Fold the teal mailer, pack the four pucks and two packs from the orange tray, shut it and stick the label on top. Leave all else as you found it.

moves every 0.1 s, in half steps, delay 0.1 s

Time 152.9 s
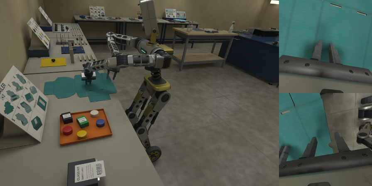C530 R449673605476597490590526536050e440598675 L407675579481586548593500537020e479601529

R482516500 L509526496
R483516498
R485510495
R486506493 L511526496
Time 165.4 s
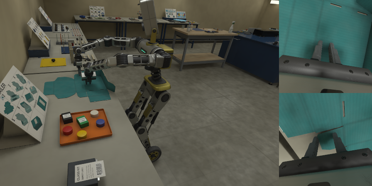C530 R379672615504599489536488408041e436603659 L407675578480586547593501538019e480600529

R507464477476498490500
R511460470472500488500
R514460460471500487500
R517466453471498487500 L504528502
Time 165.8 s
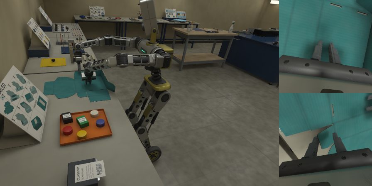C530 R380662611510595471535469411041e437602662 L407675578480586547593501538019e479600529

R521476446475498487500e499498497
R522488439484500492500 L504526500
R525502434492500494500
R525520432494498495500
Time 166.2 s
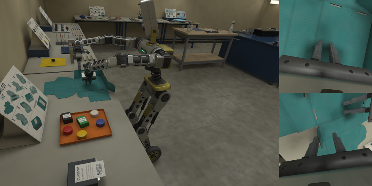C530 R385655601515591460533458416040e436600661 L407675578480586547593501538020e480601529

R525538434 L505526498
R519556445496500498500
R515556452 L505526498497502496500
R513542462496500500500
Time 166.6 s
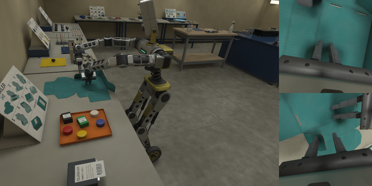C530 R389663588517589458533455417040e436604656 L407675578480586547593501538020e480600528

R508538475496500498500
R503528486
R499516493
hold
